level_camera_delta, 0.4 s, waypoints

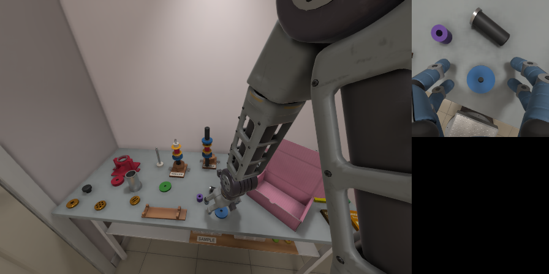R 60 535 349, -12 94 33, 94 0 33, 90, tips 19 -53 147, 18 53 147, -18 53 147, -18 -52 146. Base. Camera 1359, 0 52 85, 100 0 0

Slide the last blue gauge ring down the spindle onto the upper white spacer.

R500504500500500500497t500504500i500498500m500498500r500502500 B500500500
